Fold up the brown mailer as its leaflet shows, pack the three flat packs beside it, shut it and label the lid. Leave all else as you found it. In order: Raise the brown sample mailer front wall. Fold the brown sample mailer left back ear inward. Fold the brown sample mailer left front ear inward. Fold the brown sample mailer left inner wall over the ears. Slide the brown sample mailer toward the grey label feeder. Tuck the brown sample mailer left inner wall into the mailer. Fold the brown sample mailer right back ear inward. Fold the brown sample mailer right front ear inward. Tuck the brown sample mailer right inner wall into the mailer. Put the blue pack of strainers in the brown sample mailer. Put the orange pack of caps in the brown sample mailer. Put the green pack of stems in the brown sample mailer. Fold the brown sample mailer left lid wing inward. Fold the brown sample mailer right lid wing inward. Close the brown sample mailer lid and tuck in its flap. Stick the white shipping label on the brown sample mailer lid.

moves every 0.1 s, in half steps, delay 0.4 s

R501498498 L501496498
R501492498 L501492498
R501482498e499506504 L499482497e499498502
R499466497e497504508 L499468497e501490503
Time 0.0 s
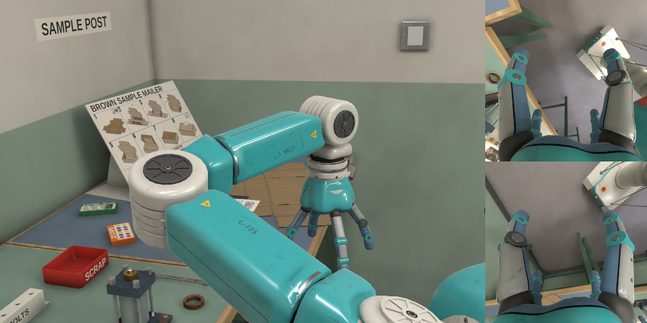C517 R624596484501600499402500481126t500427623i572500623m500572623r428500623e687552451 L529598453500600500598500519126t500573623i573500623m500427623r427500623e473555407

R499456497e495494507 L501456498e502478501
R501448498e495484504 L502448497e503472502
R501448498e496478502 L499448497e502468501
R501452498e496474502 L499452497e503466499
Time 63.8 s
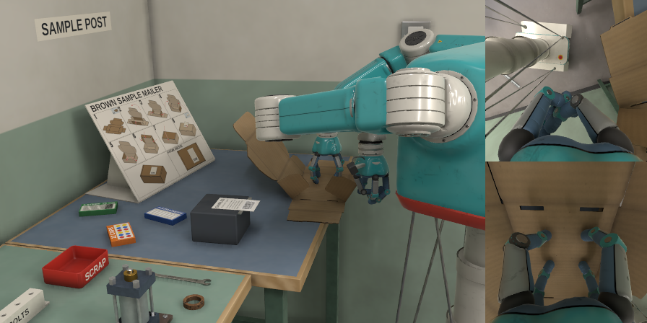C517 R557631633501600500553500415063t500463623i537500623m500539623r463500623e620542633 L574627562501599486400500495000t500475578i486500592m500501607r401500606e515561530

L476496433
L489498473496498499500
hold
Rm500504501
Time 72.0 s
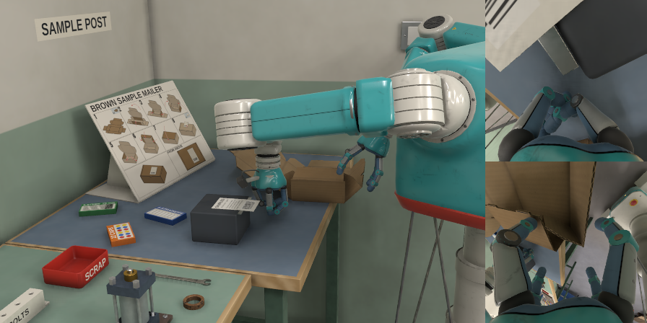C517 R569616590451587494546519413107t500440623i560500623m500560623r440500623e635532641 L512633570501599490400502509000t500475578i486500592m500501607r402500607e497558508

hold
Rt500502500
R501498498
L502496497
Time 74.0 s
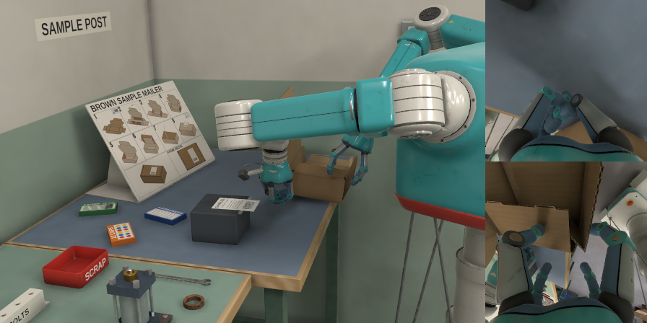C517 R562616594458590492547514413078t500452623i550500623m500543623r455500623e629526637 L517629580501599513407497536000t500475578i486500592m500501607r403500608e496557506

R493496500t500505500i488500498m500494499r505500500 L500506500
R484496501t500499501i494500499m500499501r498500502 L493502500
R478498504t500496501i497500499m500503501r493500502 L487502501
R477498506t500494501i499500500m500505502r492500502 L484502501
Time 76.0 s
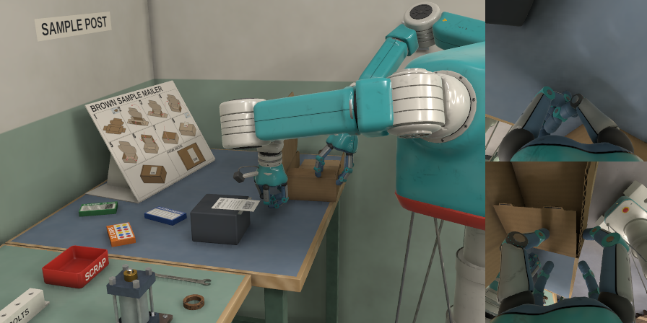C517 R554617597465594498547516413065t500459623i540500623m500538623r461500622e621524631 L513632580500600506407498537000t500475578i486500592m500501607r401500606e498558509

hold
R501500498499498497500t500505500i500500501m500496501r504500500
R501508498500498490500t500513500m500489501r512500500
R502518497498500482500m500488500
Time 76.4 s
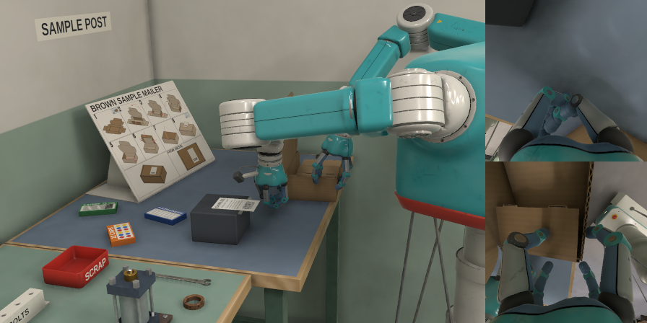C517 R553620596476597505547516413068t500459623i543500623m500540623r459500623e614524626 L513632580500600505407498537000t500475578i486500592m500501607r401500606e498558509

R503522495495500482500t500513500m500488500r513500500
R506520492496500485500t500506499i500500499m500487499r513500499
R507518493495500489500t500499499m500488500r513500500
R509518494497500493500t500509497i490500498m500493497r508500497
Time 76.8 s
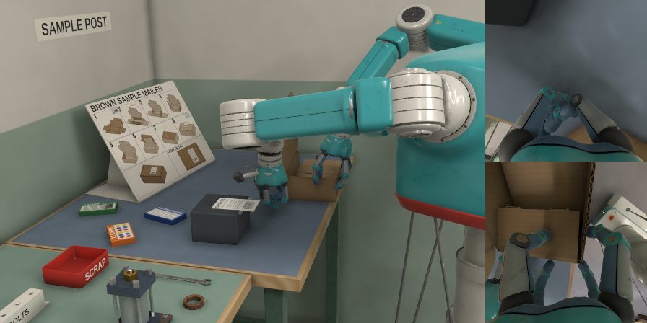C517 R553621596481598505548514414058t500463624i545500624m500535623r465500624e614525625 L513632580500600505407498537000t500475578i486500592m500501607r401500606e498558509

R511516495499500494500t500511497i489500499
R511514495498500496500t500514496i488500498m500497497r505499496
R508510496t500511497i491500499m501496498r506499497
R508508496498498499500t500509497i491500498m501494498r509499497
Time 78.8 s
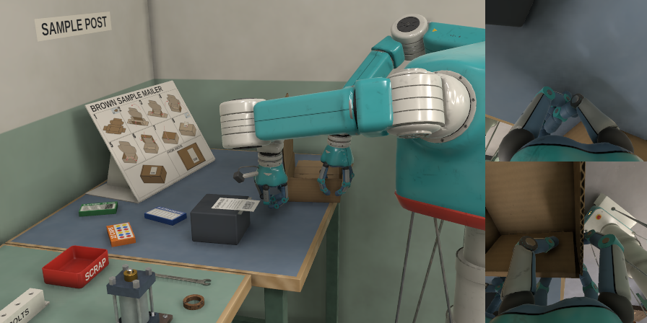C517 R556627594492600502550506413027t500476622i531500621m500516620r481500621e610531624 L513633580500600505407498537000t500475578i486500592m500501607r401500606e498558509

R506500499t500497500i505500501m500504500r497500500 L502496497500498500500
Ri504500500r497500500 L513496487500490500500
Ri502500500 L522496479503484499500
R504500501500490500500i499500500 L519496484
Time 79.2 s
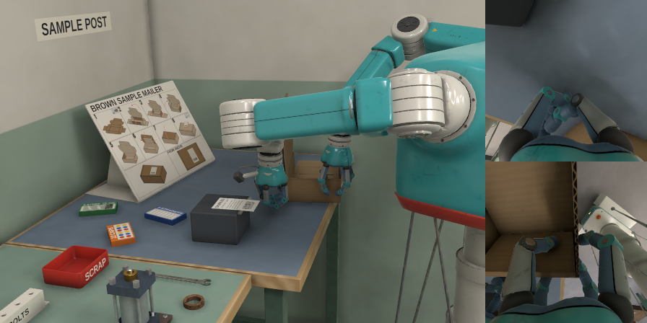C517 R556627594493600502550506413029t500475623i530500621m500517620r480500621e611531624 L513633580500600505407498537000t500475578i486500592m500501607r401500605e498558509

R508504503500482500500i496500500 L512496493500496500500
R509508501500486500500i494500500 L508496498
R507510500
R506506499
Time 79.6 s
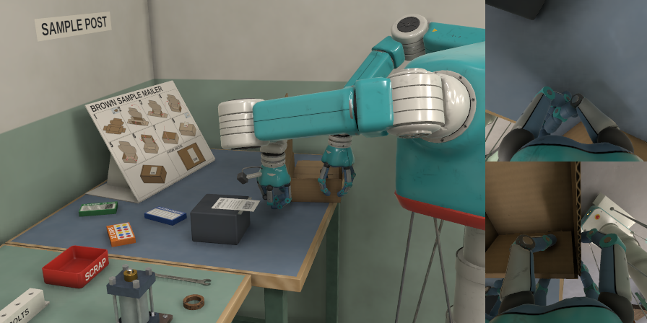C517 R557627594493600502550505413035t500472623i534500622m500520620r477500622e611531624 L516632578499600506405498531000t500475578i486500592m500501607r401500605e497558508

Rt500501499r501500500
Rm500498500 L503496499
hold
Ri499500500
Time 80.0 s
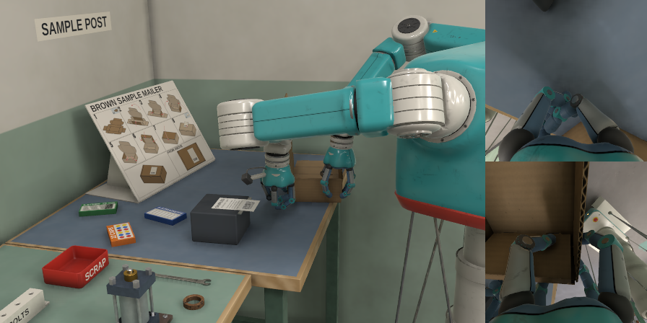C517 R558629594493600501557505418037t500471623i530500622m500522621r476500622e611532625 L517632577499600506404498529000t500475578i486500592m500501607r401500606e497558507

Rm500498499
Rt500502500
Rm500498499
Rr501500499
Rt500503500
Rm500497499
hold
Rt500502499r501500500
R501498498500498500500t500499500i495500501m500505502r496500501
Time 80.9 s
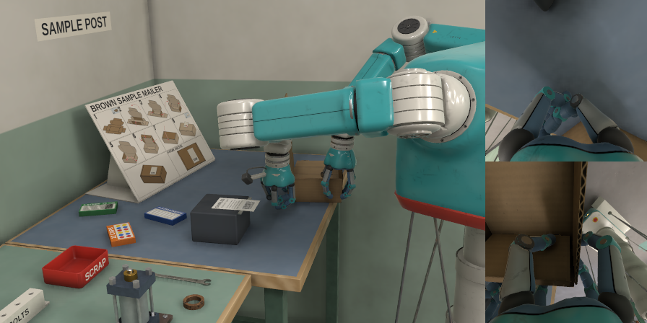C517 R558629594493600501557505418037t500471622i528500622m500521621r476500621e612532625 L518632577499600506404498529000t500475578i486500592m500501607r401500606e497558507

R504498498500494500500i491500502r496500502
R507498497i490500501
R508498496t500506498i495500497m500493498r507500498
R507496493t500520492i480500488m500475488r526500488
R507496493t500531483i469500475m500462474r539500474
R506494495t500529483i467500474m500466474r539500472
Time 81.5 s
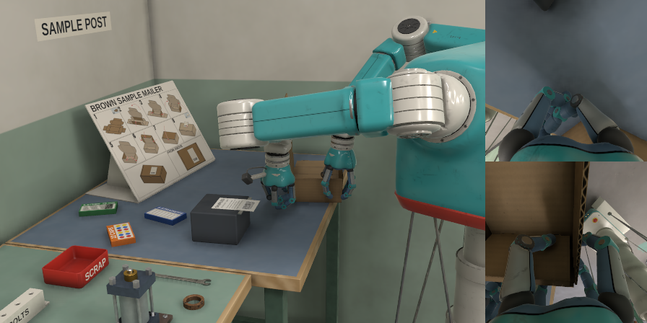C517 R558629594493600501559505419040t500470623i525500623m500524622r474500622e612532625 L518632577499600506404498529000t500475578i486500592m500501607r401500606e497558507

R505494496i474499481m500473480r536500474
R502492497t500524486i481500487m500481485
R502492497t500517489i483500488
R502492497500500500500t500511493r530500475
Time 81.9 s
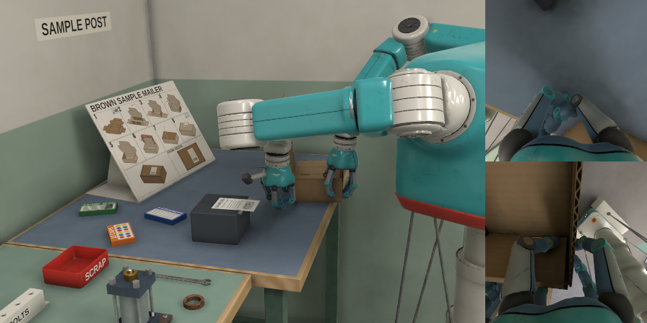C517 R560629593493600501559505420025t500475621i515500619m500513618r478500621e612532626 L518632577499600506404498529000t500475578i486500592m500501607r401500606e497558507

Rt500508496i486500492m500486490r527500480
R503494499t500503499i492500496m500492495r521501486
Rt500503499i493500497m500493496r520501487
Rt500507496i489500494m500489492r524501483
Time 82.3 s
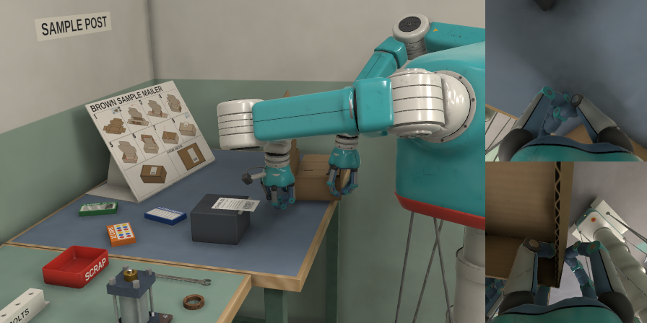C517 R561628593493600501560505420003t500487616i506500613m500504614r485500619e612531626 L517632577500600506404498529000t500475578i486500592m500501607r400500605e497558507

Rt500510494i486500491m500486489r527501479
Rt500512492i483500487m500483485r530501475
R502498501r530501474 L504496501 B500500501
R503498502r530502474e498492496 L505496503500502500500 B500500504
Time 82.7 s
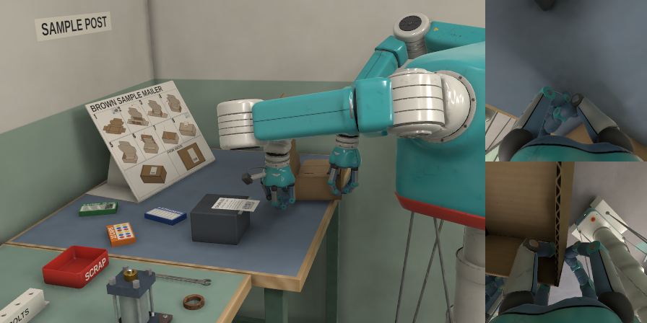C517 R561628593493600501560505420005t500486617i506500614m500504614r485500619e613530626 L518632577499600506404498529000t500475578i486500591m500501607r400500605e497558507

R505498503500502500500r530502475e499490497 L507496505 B500500508
R506496502r530502474e502498501 L507498505500504500500 B500500514
R508496503502504501500r530502474 L508498506 B500500518
R509496504502504501500t499511493r530502474 L510496510502504501500 B500501520
R513498509500506500500r530503474 L511496515502506501500 B500502521
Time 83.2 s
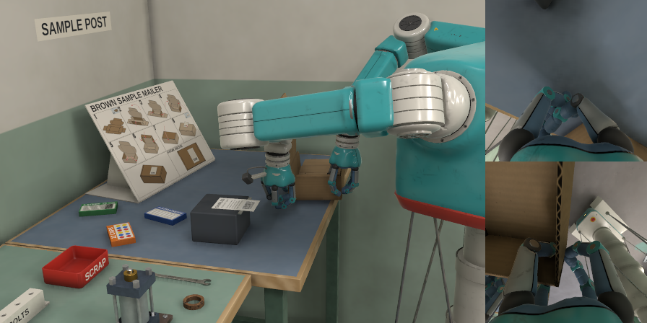C517 R561628593493600501560505420004t500487617i506500614m500504614r485500619e612530626 L518632577500600506404498529000t500475578i486500591m500501607r400500605e497558508

R515498513500508500500r530503474 L512498521500508500500 B500503521
R518498512500508500500r530503474 L516498523500510500500 B500504521
R518496512502508501500r530503474 L516496523500508500500 B500505520
R517496511502508501500t499510494r530503474 L514496522500508500500 B500506518
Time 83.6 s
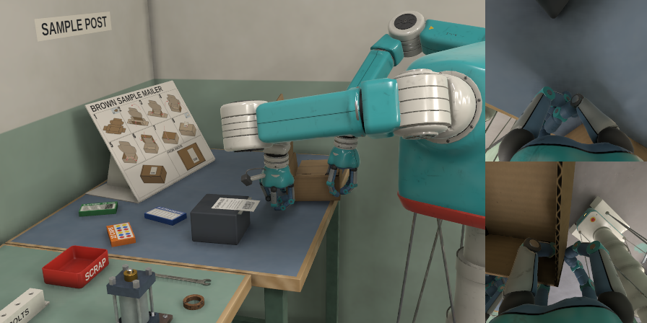C517 R560628591493600501562505422004t500487617i506500614m500504614r485500619e609529626 L517632575499600506404498526000t500475578i486500592m500501607r400500605e499558504

R517496511500508500500t499510494m500483486r530503474 L514496522502508501500 B500507515
R517498511501506498500t499510494r530504474 L512498521502508501500 B500507511
R513498509501506498500t499510494r530504474 L512498518500508500500 B499508507
R512496508500506500500t499510493r530504473 L510496514500506500500
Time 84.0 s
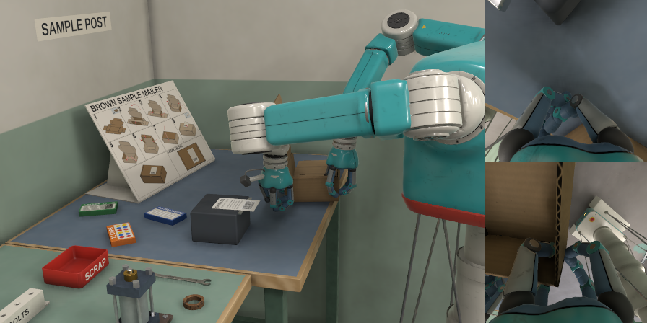C517 R559628591493600500563505422004t500487617i506500614m500504614r485500619e605528628 L516632574499600505403498525000t500475578i486500592m500501607r400500605e503559502

R511496505t499510494r530504473 L509496511502506501500
R507496505502504501500t499510494r530504473 L507496507
R503498502t499510494r530504473
Rt499510494r531504472 L502498501
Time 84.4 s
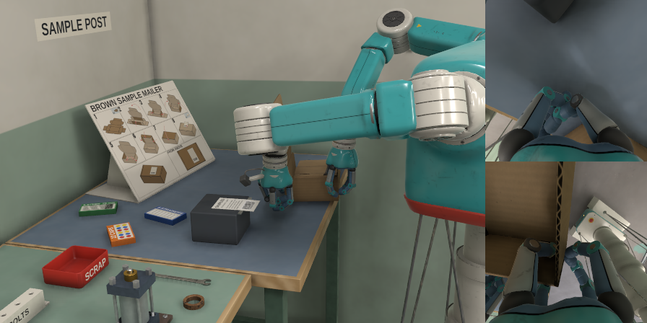C517 R559628592493600501562505422004t500487617i506500614m500504614r485500619e603527630 L516632575499600506404498526000t500475578i486500592m500501607r400500605e506559503

Rt499510494r531504472 L503498499500502500500
Rt499510495r531504472
Rt499509495r531504472
R500496500t499509494r531505471
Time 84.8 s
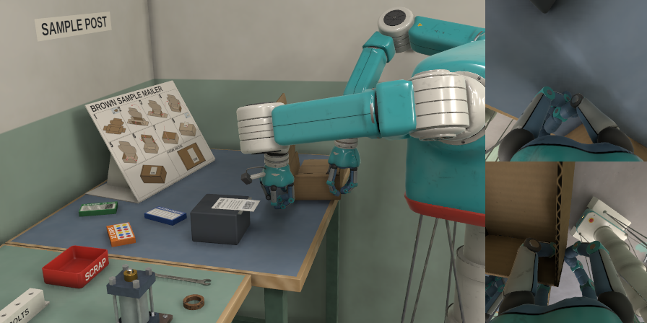C517 R561628593493600501560505420004t500487617i506500614m500504614r485500619e603527631 L517632577499600506404498528000t500475578i486500592m500501607r400500605e506559505

Rt499509494r531505471
R501498498500500500500t499508495i484500489m500484487r529505475 L501496498500500500500t500502505i497500494m500505495r498500497 B500500500
R501498498t499502499i490500495m500490493r523506482e504512508
Rt499498501i495500498m500495497r519506486e510526517 Lt500502506i497500495
Rt499495502i498500500m500499499r515507489e512528518 Lt500501507m500505496r498500498
R504498498502500504500t499494502i501500501m500501500r513507491e510522514 L503494502502506501500
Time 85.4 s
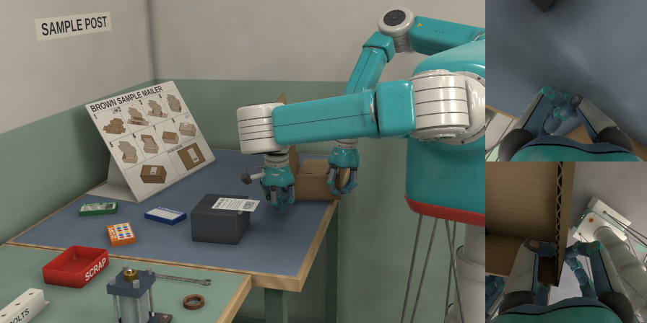C517 R561628593493600501560505420004t500487617i506500614m500504614r485500619e603526631 L517632577499600506404498529000t500475578i486500592m500501607r400500605e506559505

R501504498503500507500t499495503i504500503m500504502r507505496 L500494510504514501500t500502505i497500495
R501508498503500507500t499504500i497500500m500497500r511505495 L502492511506514499500
R502508497502500508500t499507499i498498501r508506498 L509490504506508499500t500502505m500505496r498500498
R502504497t499508498i497498500r506505499 L513488499t500501506
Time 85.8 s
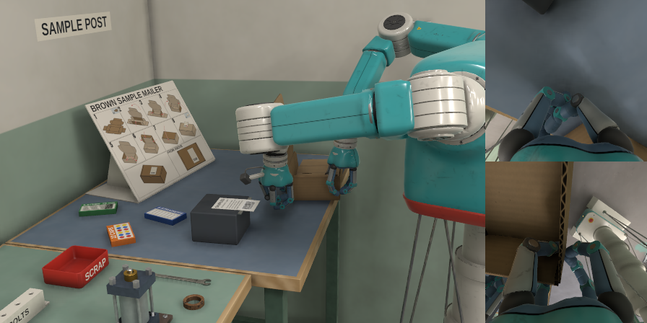C517 R561628593493600501560505420008t500484619i507500615m500505615r488500617e605531634 L517632577499600505404498528000t500476578i486500593m500500608r401500606e506559505

R501502498501500503500t499507498i496498499r506505498 L514490497504502501500
Rt499507498i496498498m500497499r505506498 L513492499t500501505
Rt499506497i495498497m501497498r504506498 L507496500503504499500
Rt499506497i495498497m501497498r504506498 L495498497501502498500
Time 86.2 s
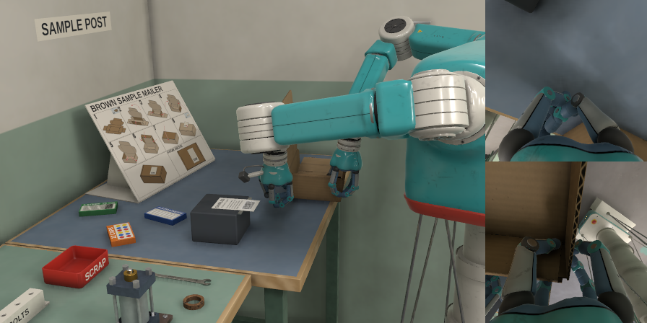C517 R561630593488599503559509420013t500480621i510500617m500506617r490500617e606533635 L517631579500600509406497534000t500476578i486500593m500500609r400500605e506559505

Rt499506497i495498497m502497498r503506498 L478502493501500498500t500501506
R499500497500498500500t499506498i496498498m500498499r504506499 L476498464498490499500
Rt499508497i495498498m500497499r505506499 L490490423495478497500t500501504
Rt499508497i497499500r505505499 L525490410502474494500
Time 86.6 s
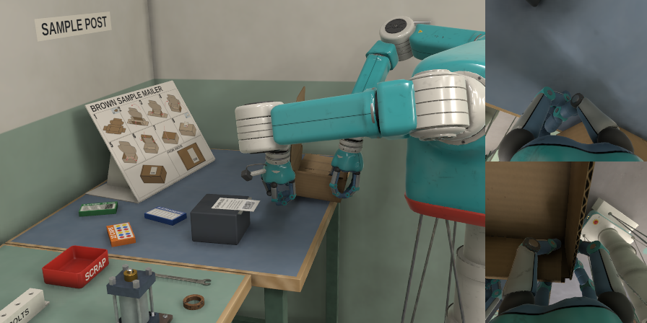C517 R561630593487599503559510420012t500481622i510500618m500506617r490500618e606533635 L518630579500599511406496533000t500476578i486500594m500500609r399500604e506559504

Ri497499500r506505498 L561494428512474493500t500501505
Rt499509497i496499499m500496499r506505498 L575482462515476496500
Ri496499498r505505498 L569458494512476496500t500501506
Ri495499498r505505498 L552454533508482496500t500502504
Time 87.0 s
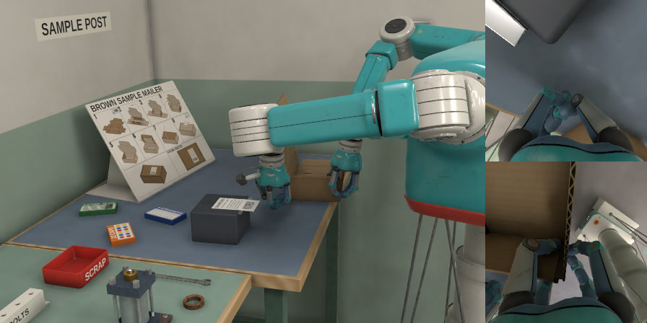C517 R561630593487599503559511420011t500481621i509500617m500506617r490500618e606533635 L515629570501600510403499526000t500476579i486500594m500500609r399500603e502558496

Rt499509496i495498498m500496498r505505498 L537472569504490498500
R499502487500500500500r506504498 L520488560t500501505
R493502471500502500500i496499498r505505498 L500494514500502500500
R487502452498506499500i496499498r504505499 L483496471500504500500t500501506
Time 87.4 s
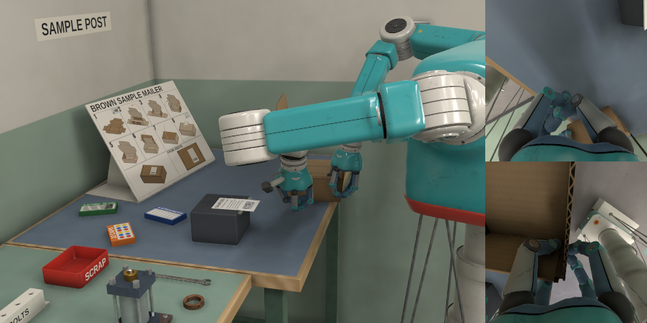C517 R561630593487599503559511420011t500481622i509500618m500505618r490500619e606533635 L528625561502598519400501507000t500476579i486500594m500500609r399500603e499558486

R482502437498506499500i496499498r504505499 L475498451500506500500t500501504
R480502430498506499500t500510495i495500497r505504498 L474498443500508500500
R479502425498508499500r505504498e454512444 L471498436500510500500t500501505e481484432
R476502418501510498500r505504498 L469498432500510500500
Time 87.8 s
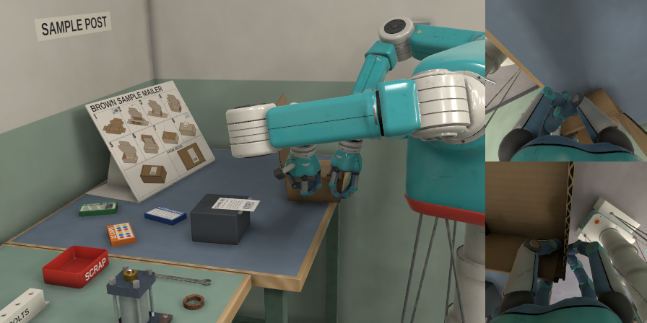C517 R560630591486599504558511420010t500482622i509500619m500505618r490500619e604533634 L533621571502598521400502503000t500476579i486500594m500500609r399500603e501558494

R474502414500510500500r505504498 L467498431500510500500t500501506
R474502417498510499500r504504498 L467498431500510500500t500502504
R477502421498508499500r504504498 L469498432500510500500
R477502424500508500500r504504499 L471498436500508500500
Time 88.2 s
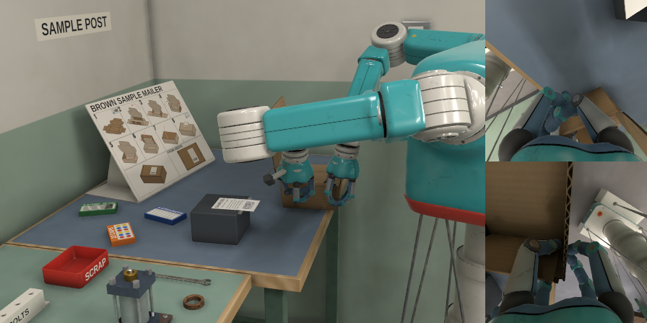C517 R556630579487599504555510417010t500482622i509500618m500505618r490500620e596536625 L528621561504598521400502508000t500476579i486500594m500500609r399500603e498556482

R478502429500508500500t500510495r504503499 L474498443500508500500t500501506
R481502439498506499500r504503499 L477496453500508500500
R486502449498506499500r504503498 L481496460500506500500t500501504
R492502466r504503498 L489498473
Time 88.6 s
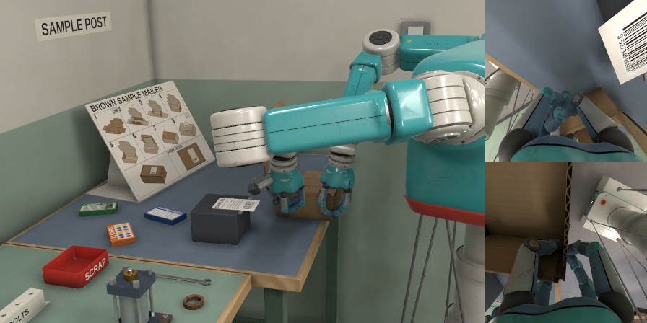C517 R549630560487599505547510413010t500482621i509500618m500505618r489500620e588539612 L520622545505598521401502516000t500476578i486500594m500500609r399500603e496553466

Rr504503498 Lt500501505
Rr504503499
Rr504503499 Lt500501506
Rr504503499 Lt500501504
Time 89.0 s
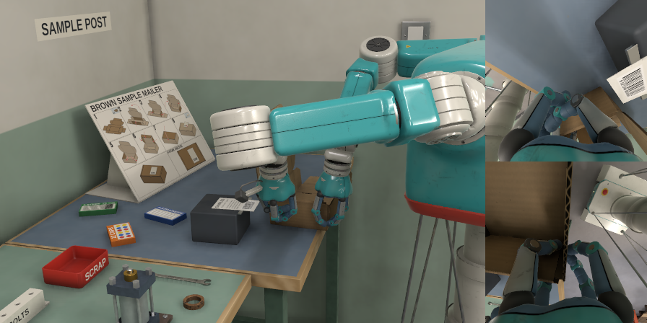C517 R545630549488599506543510410009t500483621i509500618m500505618r489500620e583542601 L515621535506598520402502521000t500476579i486500594m500500609r399500603e497550454

Rr504503498
Rr504502498 L503500502
R502502497r504502498 L514510515500498500500t500501506e497506522
R502504497r504502498 L525522524500494500500
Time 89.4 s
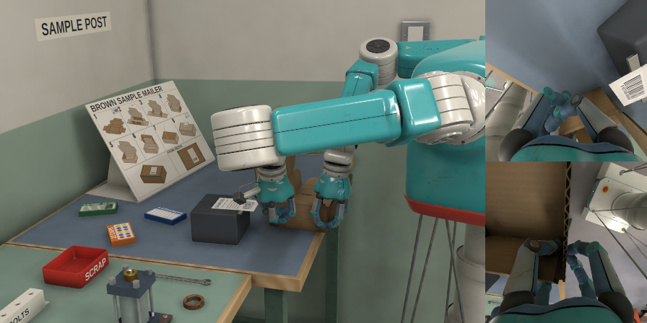C517 R544630546487599505542510410009t500483621i508500618m500505618r489500620e583543599 L514622533507598520402502522000t500476579i486500594m500500609r399500603e497550453

Rr504502499 L519524518t500501504
R501506498r504502499 L508526506i497500495
Rr504502499 L502524501t500501504
R498504499r504502498 L502524501t500501505
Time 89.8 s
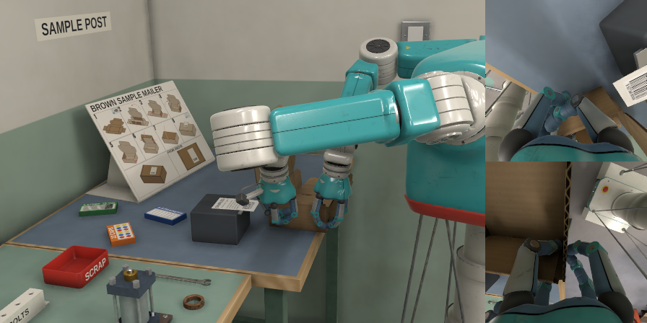C517 R544630546487599506542510410009t500483621i508500618m500505618r489500620e583543599 L516623535506598520402502520000t500476579i486500594m500500609r399500603e497550455

Rr504502498 L502526501i497500495
Rr504501498 L501526498t500501504
Rr505501498 L499522494
Rr506501498
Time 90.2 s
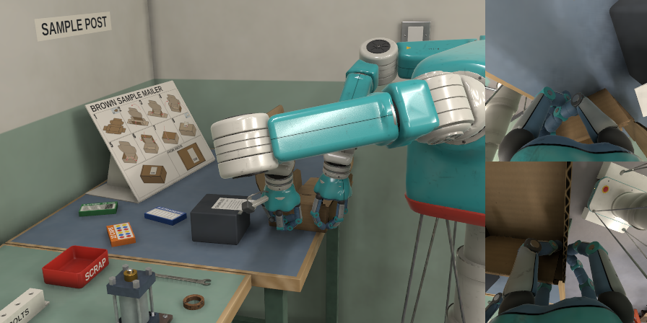C517 R544630546487599506542510410008t500484621i508500618m500505618r489500621e583543599 L518628537506597522402502519000t500476579i486500594m500500609r396500601e497554458

Rt500507497r507501497 Lt500501505
Rr507501496
Rr507502496 Lt500501504
Rr507502496 L501508498
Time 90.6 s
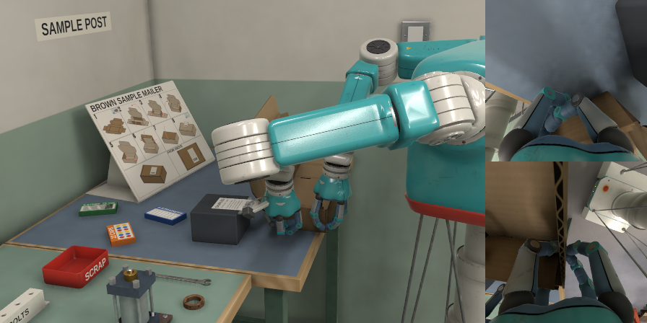C517 R544630546487599505542510410007t500485620i508500618m500505618r487500621e583543599 L518631538506597523402502519000t500476579i486500594m500500609r396500601e497557459

Rr507502497 L503508502
Rr507502497 L504508505t500501505
Rr507502497 L505508506
Rr507502497 L505508506t500501504
Rr506502497 L504508505
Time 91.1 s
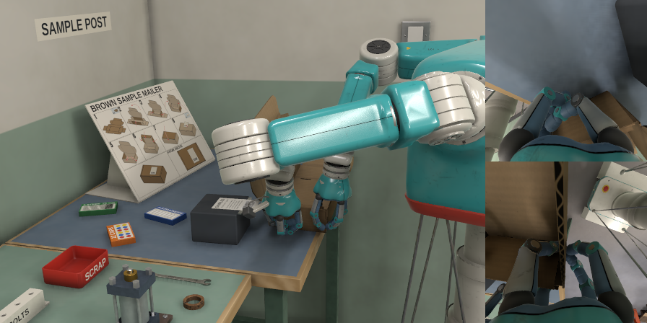C517 R544630546487599505542510410007t500485620i508500618m500505618r487500621e583543599 L518631538506597523402502519000t500476579i486500594m500500609r396500601e497557459

Rr506502497 L502508501
Rr506502498 L501508498t500501505
Rr506502498 L501508498
Rr506502498 Lt500501504
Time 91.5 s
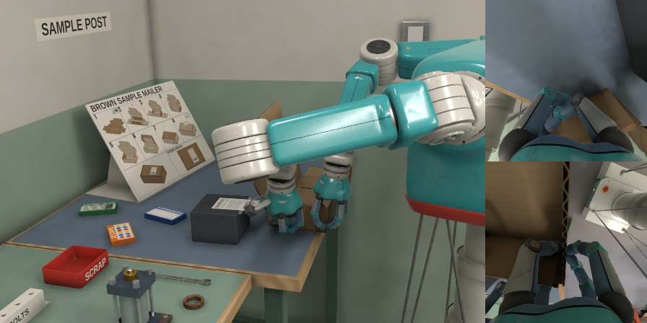C517 R544630546487599505542510410007t500485620i509500618m500505618r488500621e583543599 L519631541506597523402502519000t500476579i486500594m500500609r396500601e497558461

Rr506502497
Rr506502497
Rr506502497 L499510494t500501505
Rr506502498 L499514494r502500503
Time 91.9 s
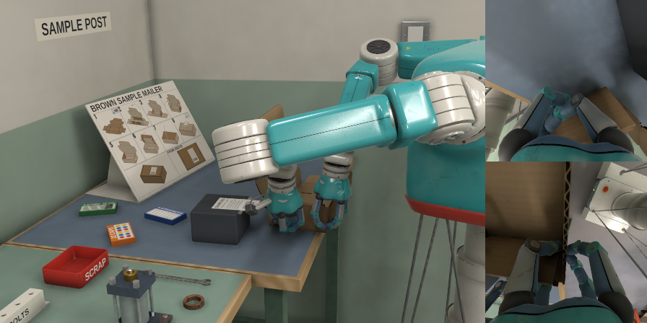C517 R544630546487599505542510410007t500485621i509500618m500505618r488500621e583543599 L519631542506597523402502519000t500476579i486500595m500500609r396500601e497558462

Rr506502498 L499516494t500501504
Rr506502498 L500520493r503500503
Rr506502497 L500522493r503500503
Rr506502497 L501524491t500501505r503500503
Rr506502497 L500526490r504500503
